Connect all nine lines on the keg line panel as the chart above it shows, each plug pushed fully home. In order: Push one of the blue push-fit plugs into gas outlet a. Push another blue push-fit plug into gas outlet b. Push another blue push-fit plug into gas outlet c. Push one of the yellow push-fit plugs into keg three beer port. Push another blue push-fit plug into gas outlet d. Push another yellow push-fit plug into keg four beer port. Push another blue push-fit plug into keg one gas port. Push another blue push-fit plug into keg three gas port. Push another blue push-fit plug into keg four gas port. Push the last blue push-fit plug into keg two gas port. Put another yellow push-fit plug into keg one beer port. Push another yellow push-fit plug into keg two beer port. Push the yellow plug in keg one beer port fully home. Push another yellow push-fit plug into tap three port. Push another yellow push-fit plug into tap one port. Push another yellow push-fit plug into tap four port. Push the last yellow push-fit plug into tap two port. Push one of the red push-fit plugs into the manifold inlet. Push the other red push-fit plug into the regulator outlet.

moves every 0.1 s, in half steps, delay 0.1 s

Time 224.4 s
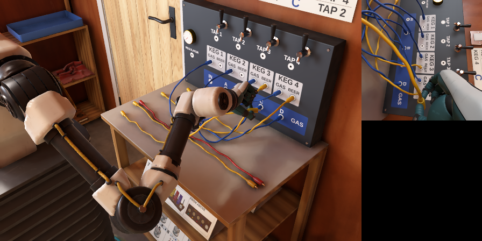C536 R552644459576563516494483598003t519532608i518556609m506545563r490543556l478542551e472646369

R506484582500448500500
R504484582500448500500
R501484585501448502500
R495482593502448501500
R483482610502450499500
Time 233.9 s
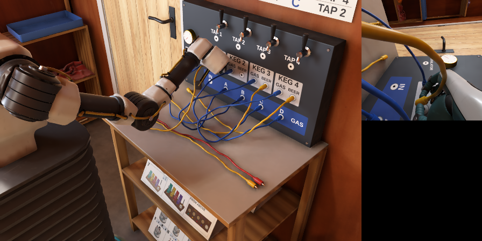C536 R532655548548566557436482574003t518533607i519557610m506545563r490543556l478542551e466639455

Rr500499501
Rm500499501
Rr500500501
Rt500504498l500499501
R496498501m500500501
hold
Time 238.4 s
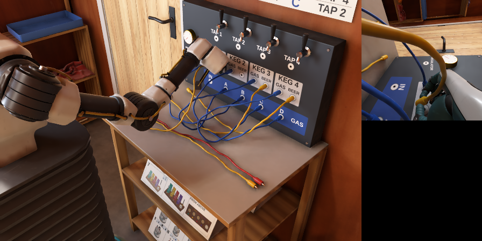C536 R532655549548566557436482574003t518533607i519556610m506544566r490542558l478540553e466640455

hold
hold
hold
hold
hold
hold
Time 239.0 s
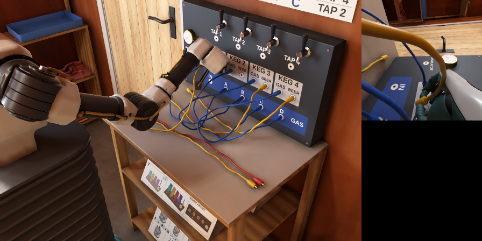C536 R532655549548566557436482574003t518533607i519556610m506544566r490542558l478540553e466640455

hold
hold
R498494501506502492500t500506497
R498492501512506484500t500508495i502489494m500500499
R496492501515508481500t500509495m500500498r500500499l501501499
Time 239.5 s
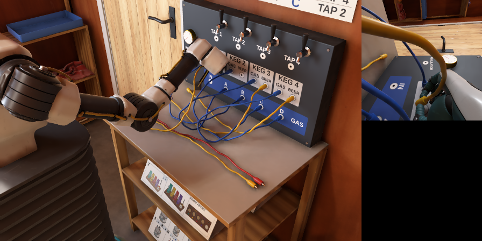C536 R532654549552562559436483575003t518533607i519556610m506544566r490542558l478540553e464642454

R496490501517510480500r500501498
R498492501516508478500m500501498l500501498
R499494502516508478500
R499492502515508479500
R497492503513508481500
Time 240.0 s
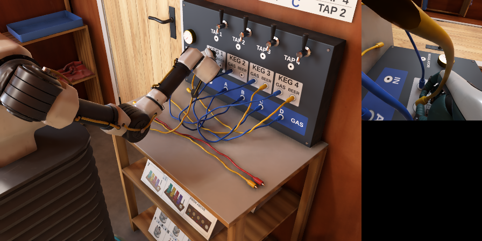C536 R533653549564545562438483577003t517533607i519556610m506545563r490543556l478542551e459648452

R498492501509506487500
hold
hold
hold
hold
hold
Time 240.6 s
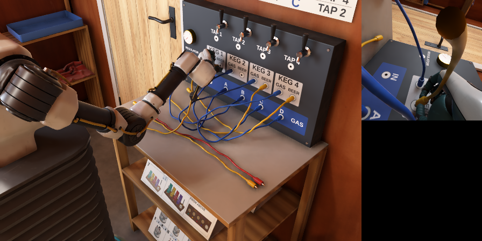C536 R533652549569537562440483578003t517533607i519556610m506545563r490543556l478542551e456651451

R496496499
Rt501510495i502488493
R497498503t501511494i502487492
R499498504
R502496506
R504496505t502511494
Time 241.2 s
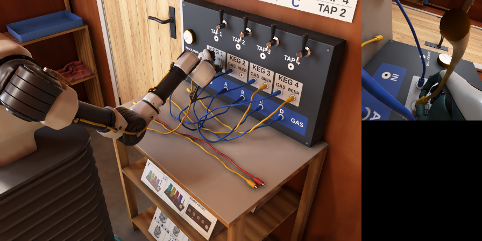C536 R533652550569537562440483578003t517533607i518556610m506545563r490543556l478542551e456650451

R504496505
R504496505
R503496503
R503498503501500502500
R502502501497496505500t501513493i503486491
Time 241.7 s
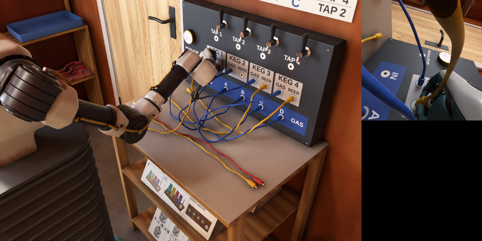C536 R534652551569537562440483578003t518533607i518556610m506545563r490543556l478542551e457649452

R502504501494494508500t501515492i503484490
R502506501488492514500t501517490i504482488
R504510501485492519500t502519489i504480486
R505508503483492520500t503520487i504478484
R505508503483494520500t503521487i505477483
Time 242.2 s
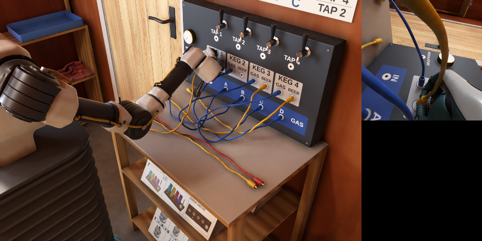C536 R534653551561548562437482576003t517533607i518557610m506545563r490543556l478542551e463643454

R506506505483496520500
R506506505484496517500
R505508503491498511500
hold
hold
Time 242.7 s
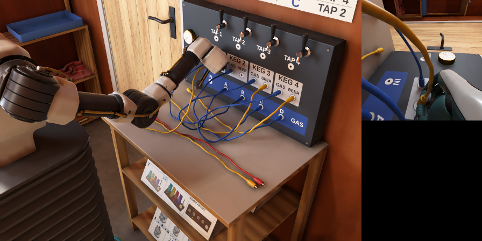C536 R534653551553561559437482575003t517533607i518557610m506545563r490543556l478542551e466637456

hold
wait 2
R503510503504502493500
R503512503512504484500
R503512503516506476500
R505510503518506476500
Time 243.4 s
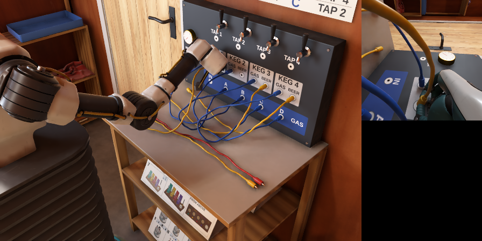C536 R534653551556556561437482575003t517533607i518557610m506545563r490543556l478542551e465640455

R505508503516506478500
R506508505515504481500
R507506504
R507504504505502494500
hold
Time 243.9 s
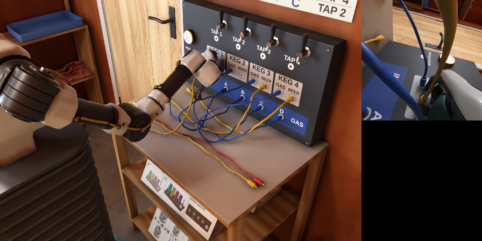C536 R535653551566538565436483575003t517533607i518557610m506545563r490543556l478542551e460647452

hold
hold
R507504504t504524484i506475480
R507504504500500500500t504526482i506473477
R510504505506500507500t504527482
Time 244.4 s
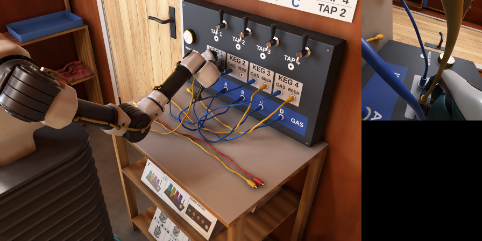C536 R535653551566537565437482575003t517533607i518557610m506545563r490543556l478542551e460647452

R510504505514500512500
R510504505517500516500i506472477
R512504507517502514500
R511504509504502505500
R511504509491502492500
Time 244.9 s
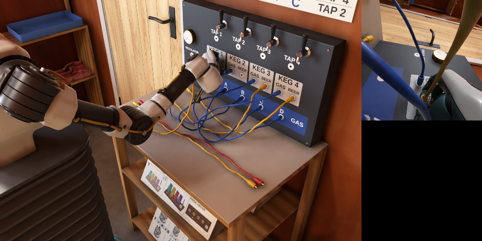C536 R535653551563536569439468573003t517534606i519558610m506545563r490543556l478542551e462648449

R512504511481500485500
R514504512481500485500
R517504516486500489500
R517504516
hold
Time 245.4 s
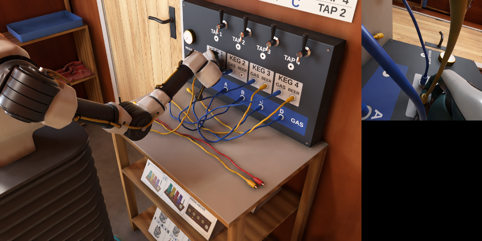C536 R536653552566538565437482575002t517534606i519558610m506545563r490543556l478542551e461646452

R510500512
Rt504525484i506473480
hold
hold
R502500506
R494500500
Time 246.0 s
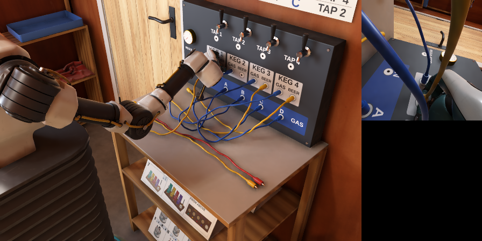C536 R537654552566538564437483575001t517534605i519557608m506545563r490543556l478542551e462645452

R493500498
R491500498
hold
hold
hold
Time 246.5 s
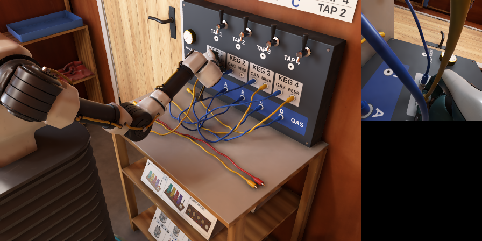C536 R536654552567537564437483576001t517535606i518557609m506545563r490543556l478542551e461647452

R497502505
R500504508501500502500
R503504511511500509500
R508504512517500514500
R508502514506500505500
R508502514489500491500
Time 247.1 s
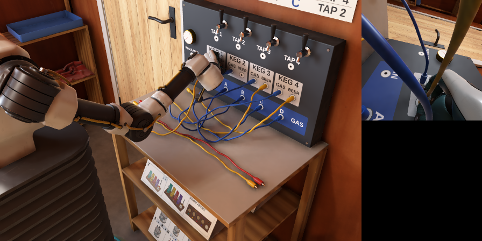C536 R537654552565537567438475574001t517535606i519557608m506545563r490543556l478542551e462646451

R501502510486500489500
R495502504
hold
R495504504498500501500
hold
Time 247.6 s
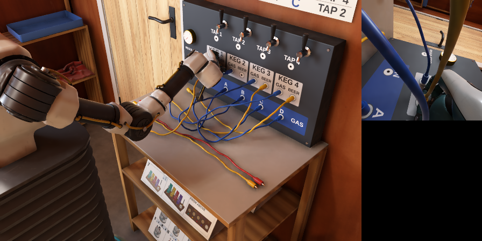C536 R537654552567537564437482576001t517534606i518556608m506545563r490543556l478542551e461646452

hold
R497502505t503520488i505478486
R498502507t501507496i502492496
Rt500499500i500501500
R497496505t500496501i499503500
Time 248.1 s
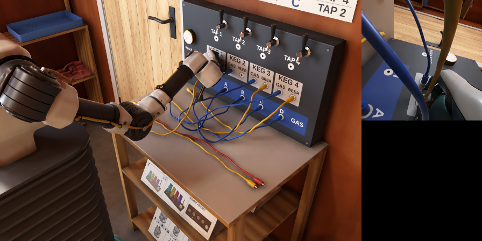C536 R536654552567538564437482576002t517534606i519558609m506545563r490543556l478542551e461646452

R492480494t500494501i499504500
R485460479t499490500i498511499m500499505r500498503l501498504
R486446452498504501500t500491500i499509499m500500506r500499503l500499503
R495446428496510501500t500498500i499505499m500500506r500498507l501498506
R517462405493520504500m500500506r500500504
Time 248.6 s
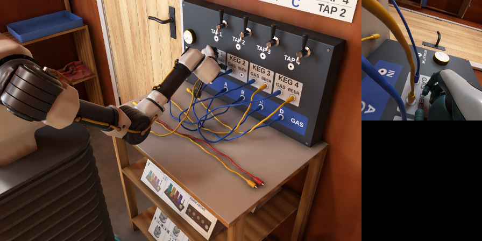C536 R535647547568538563438483577018t517523606i517568608m506545568r490542559l478540554e459649451

R538484390492526507500m500499505r500500504l500500503
R552496382490530509500t500502500m500499504r500500502l500500502
R553498379490532509500l500500502
R552496382491532511500r500499502
R552496382493532511500
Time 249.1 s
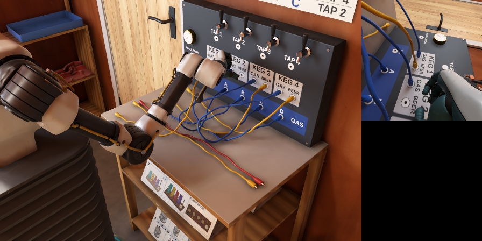C536 R546645518577547543458485590014t517526607i517568608m506544574r490541564l478539559e461656437

R553496379493532511500
R552496380493532511500
R552496380493534511500
R550498381493534512500
R543504380493536512500
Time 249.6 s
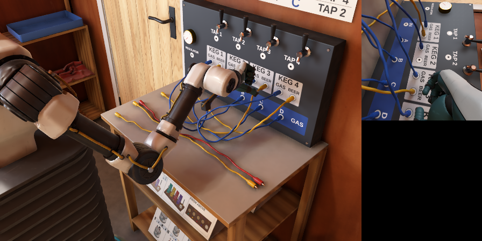C536 R561645485580558516489489599014t517527607i517568608m506544574r490540566l479539559e471657415

R535512381496540514500
R518526388496542516500
R500536402497544518500
R481548416498546520500
R470554428499546519500
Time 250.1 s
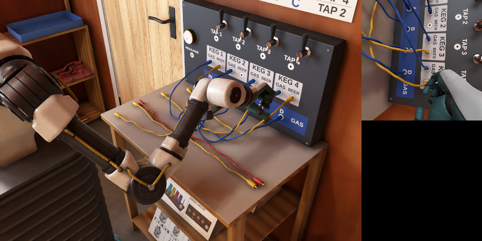C536 R566652459573568490521492597014t517527607i517568608m506544574r490540566l479539559e473656400

R463560434501546516500
R461562434501546516500
R460562435503546518500
R460560437505546517500
R462560436507544517500
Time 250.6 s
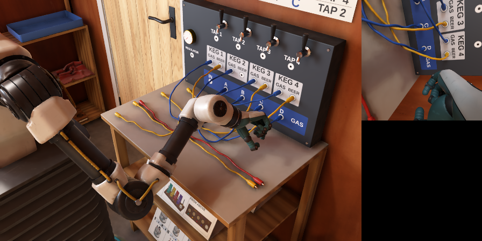C536 R557668442553578467557496582014t517527607i517568608m506544574r490540566l479539559e464661392

R464554442507542515500
R470544450506534513500
R476532463505526509500
R488516481503514503500
R494504493
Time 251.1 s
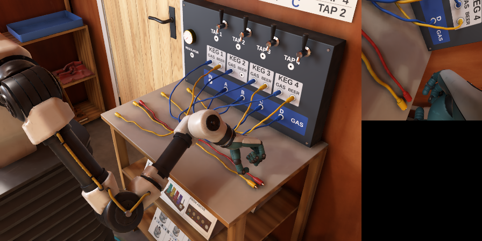C536 R549680429533585458579500562014t517527607i517568608m506544574r490540566l479539559e459663384

hold
hold
R498506499490500495500
R494518495481500487500
R494532493473500481500
